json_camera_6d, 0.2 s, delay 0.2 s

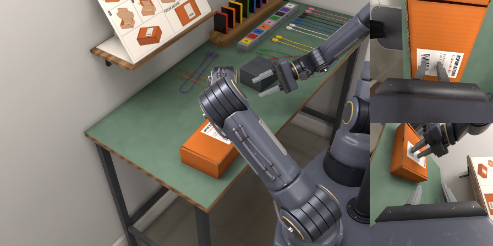R 259 -124 1426, -90 41 16, -44 -81 -39, 50. L 137 26 1391, 8 74 67, -81 -34 47, 28. Base. Camera 1054, -8 -73 -68
{"right": {"position": [0.259, -0.124, 1.426], "rotation": [0.028, 0.420, -0.907, -0.442, -0.809, -0.388], "gripper": 0.050}, "left": {"position": [0.137, 0.026, 1.391], "rotation": [-0.577, 0.584, -0.571, -0.813, -0.342, 0.472], "gripper": 0.028}, "base": [0.000, 0.000, 0.000]}

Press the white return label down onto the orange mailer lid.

{"right": {"position": [0.263, -0.132, 1.430], "rotation": [0.027, 0.409, -0.912, -0.456, -0.807, -0.376], "gripper": 0.050}, "left": {"position": [0.138, 0.033, 1.397], "rotation": [-0.579, 0.584, -0.569, -0.812, -0.343, 0.473], "gripper": 0.028}, "base": [0.000, 0.000, 0.000]}
